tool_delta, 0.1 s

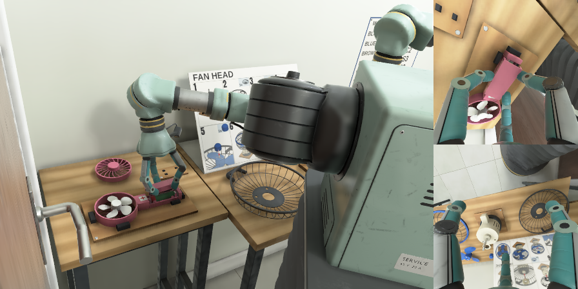R 400 357 760, 0 100 0, -98 0 22, 142, tips 0 -82 147, 71 41 147, -71 41 147. L -82 551 711, 19 96 -19, 98 -19 0, 44, tips 0 30 146, 27 -16 147, -25 -13 146. Base. Camera 608, 5 50 86, 99 -10 0

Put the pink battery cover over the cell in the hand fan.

R500500500500500500500 L493503498519510498485t500496499i493505498m503500499 B500500500
